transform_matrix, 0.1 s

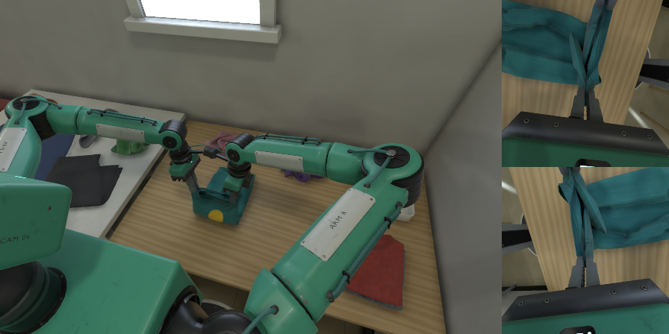R 486 -80 148, -17 17 -97, 98 -1 -18, 4. L 491 64 149, -17 -17 -97, -98 1 17, 5. Base. Camera 59 -304 871, 60 22 -77, 28 -96 -5
right matrix: 0.035 0.984 -0.173 0.486 0.986 -0.006 0.167 -0.080 0.164 -0.177 -0.971 0.148; gripper: 0.004
left matrix: 0.024 -0.985 -0.172 0.491 -0.986 0.005 -0.166 0.064 0.165 0.174 -0.971 0.149; gripper: 0.005
base: 0.000 0.000 0.000

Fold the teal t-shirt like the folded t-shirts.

right matrix: 0.042 0.975 -0.217 0.518 0.986 -0.006 0.166 -0.080 0.161 -0.221 -0.962 0.147; gripper: 0.000
left matrix: 0.030 -0.978 -0.207 0.523 -0.986 0.005 -0.168 0.063 0.165 0.209 -0.964 0.149; gripper: 0.007
